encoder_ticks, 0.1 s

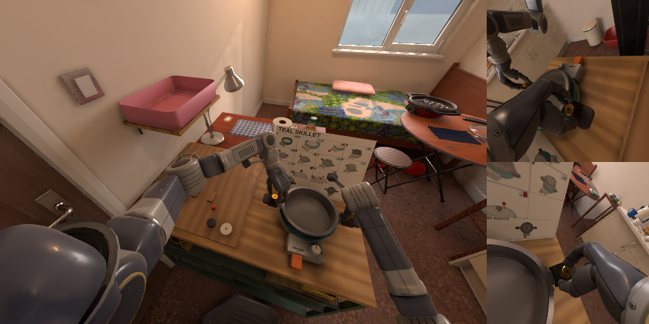R joints 42 38 -63 97 0 -102 69, 517 -270 104, -2 0 -100, 65 -76 -1, 33, tips 16 23 125, 24 70 125, 6 71 125, -10 41 59, -22 40 53. L joints 9 70 -72 43 100 -91 -96, 520 14 105, 0 0 -100, 62 79 0, 34, tips 15 -22 124, 24 -71 125, 7 -71 125, -10 -42 59, -22 -40 54. Torso joints 609. Base. Camera 114 23 675, 69 21 -69, 30 -96 0
2523,2484,1330,3146,2045,890,2828,33,16,23,125,24,70,125,6,71,125,-10,41,59,-22,40,53,2145,2844,1224,2542,3189,1014,952,34,15,-22,124,24,-71,125,7,-71,125,-10,-42,59,-22,-40,54,609,0,0,2048

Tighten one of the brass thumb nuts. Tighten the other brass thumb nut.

2656,2470,1272,3202,2147,1042,2581,33,15,23,125,23,70,125,6,71,125,-10,41,62,-21,39,58,2246,2801,1210,2701,3148,1149,1197,33,15,-23,124,24,-71,125,7,-71,125,-10,-40,63,-22,-39,57,610,0,0,2048
